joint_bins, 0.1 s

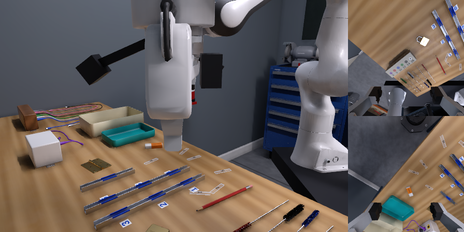R joints 5 -9 7 130 3 59 20, 539 -252 209, -2 2 -100, 16 99 2, 80. L joints 6 -8 4 121 1 67 10, 566 268 263, 0 0 -100, 0 -100 0, 80. Camera 552 550 358, 5 -96 -29, -100 -5 -2

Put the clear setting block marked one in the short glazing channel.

130 131 132 127 131 126 146 255 128 128 128 128 128 128 128 255
